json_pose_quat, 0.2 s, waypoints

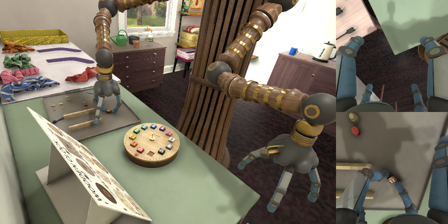R 567 -376 26, 0 0 -100, -38 92 0, 33, tips 0 -26 179, 143 0 160, 0 26 180, -146 0 157. L 629 438 107, 0 0 -100, 0 -100 0, 195, tips 0 110 179, 110 0 179, 0 -110 179, -110 0 179. Base. Camera 1187 284 603, -76 -37 -54, -50 86 10
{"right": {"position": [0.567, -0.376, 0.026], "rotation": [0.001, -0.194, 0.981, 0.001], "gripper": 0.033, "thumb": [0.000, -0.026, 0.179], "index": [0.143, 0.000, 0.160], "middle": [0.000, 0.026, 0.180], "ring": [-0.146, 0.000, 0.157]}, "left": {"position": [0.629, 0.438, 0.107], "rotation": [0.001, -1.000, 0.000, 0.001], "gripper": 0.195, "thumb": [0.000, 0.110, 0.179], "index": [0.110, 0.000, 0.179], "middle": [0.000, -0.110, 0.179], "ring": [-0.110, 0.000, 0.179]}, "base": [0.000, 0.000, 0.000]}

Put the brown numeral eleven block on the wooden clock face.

{"right": {"rotation": [0.001, -0.189, 0.982, 0.000], "gripper": 0.021, "thumb": [0.000, -0.020, 0.178], "index": [0.146, 0.000, 0.158], "middle": [0.000, 0.019, 0.179], "ring": [-0.147, 0.000, 0.157]}, "left": {"position": [0.629, 0.438, 0.106], "rotation": [0.000, -1.000, 0.000, 0.000]}}
